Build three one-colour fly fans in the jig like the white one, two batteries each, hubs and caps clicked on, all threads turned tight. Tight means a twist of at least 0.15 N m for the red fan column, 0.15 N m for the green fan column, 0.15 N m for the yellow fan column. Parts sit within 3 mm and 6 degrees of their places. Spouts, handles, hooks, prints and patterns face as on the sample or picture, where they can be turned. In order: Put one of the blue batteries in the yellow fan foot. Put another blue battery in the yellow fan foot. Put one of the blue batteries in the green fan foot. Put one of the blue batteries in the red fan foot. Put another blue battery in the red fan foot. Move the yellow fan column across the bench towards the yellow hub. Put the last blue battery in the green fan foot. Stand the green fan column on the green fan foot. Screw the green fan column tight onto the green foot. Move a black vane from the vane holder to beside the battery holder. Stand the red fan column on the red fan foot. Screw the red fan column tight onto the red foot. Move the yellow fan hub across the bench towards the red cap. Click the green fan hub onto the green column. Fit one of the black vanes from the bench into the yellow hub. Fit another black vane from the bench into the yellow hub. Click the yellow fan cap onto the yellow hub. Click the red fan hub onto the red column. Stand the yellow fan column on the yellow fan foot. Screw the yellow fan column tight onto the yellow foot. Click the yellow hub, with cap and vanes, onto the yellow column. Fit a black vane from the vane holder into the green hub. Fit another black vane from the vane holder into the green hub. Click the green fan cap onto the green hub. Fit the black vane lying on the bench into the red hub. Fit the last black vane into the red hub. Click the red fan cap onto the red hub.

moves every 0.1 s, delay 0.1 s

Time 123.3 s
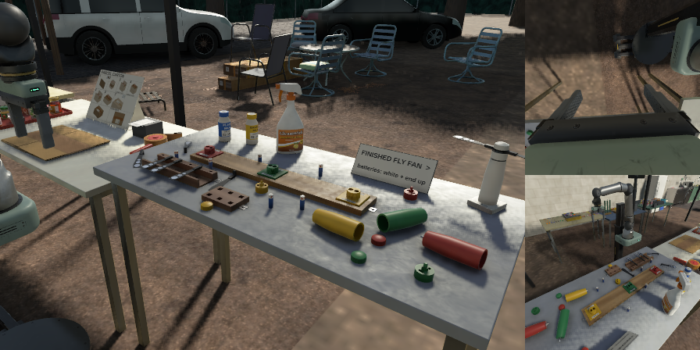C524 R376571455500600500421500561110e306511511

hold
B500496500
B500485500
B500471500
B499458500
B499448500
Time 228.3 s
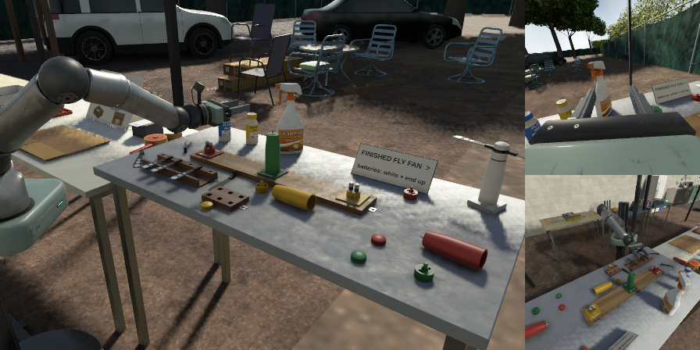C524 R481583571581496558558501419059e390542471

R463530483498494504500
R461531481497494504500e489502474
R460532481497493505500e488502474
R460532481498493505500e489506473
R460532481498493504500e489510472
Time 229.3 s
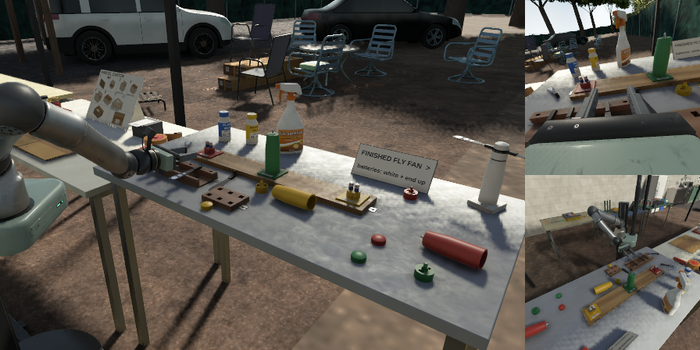C524 R438616550565513575575505434050e378550442

R477518490499495502500
R488510495
R497503498
hold
hold
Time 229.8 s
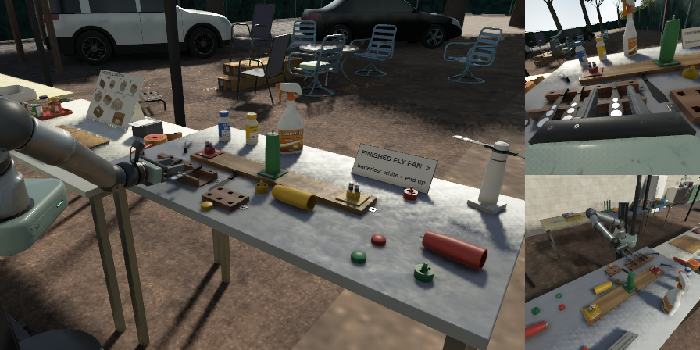C524 R430623547560515578579506438050e375555434

hold
hold
hold
R501500499
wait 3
R500511501500499499500
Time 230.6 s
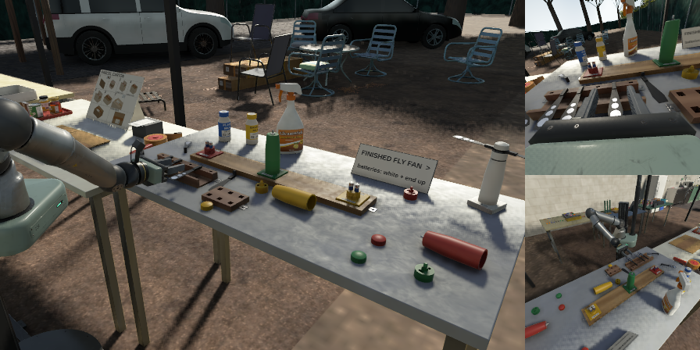C524 R430623546560515578579506438050e375555434

R501521502
R501524501
R500520500
R500512500
R500504500
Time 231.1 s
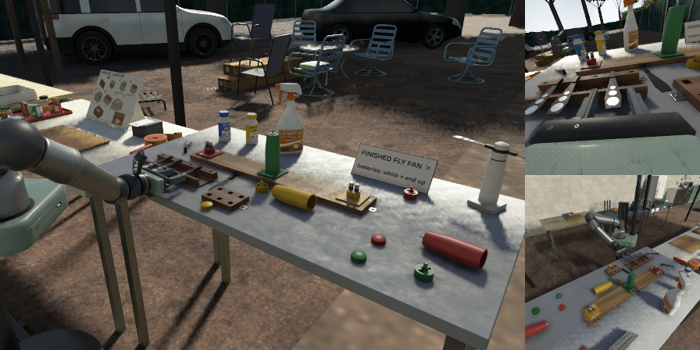C524 R430632547560514579579506439050e379565433

hold
hold
R500500500500500500472
hold
hold
hold
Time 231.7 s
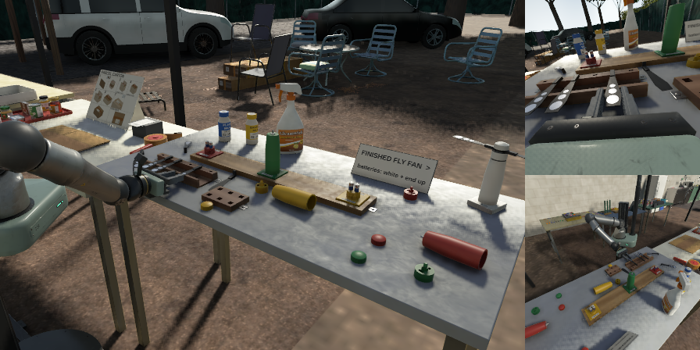C524 R430633547560514579579505439029e380566433

R500497500e500495503
R502485499499500500493e494482503
R506474496499502501504e487469504
R520475484497507504500e482460507
R535481472494512507500e480458510
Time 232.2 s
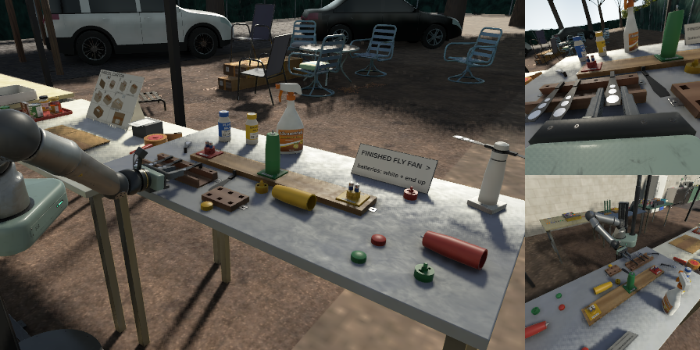C524 R431627547559516579579506439029e377559434

R542483465493516507500e481464509
R541485469494516507500
R541486468495517507500e489469518
R541485468495517506500e491471521
R541484468495517504500e494471527
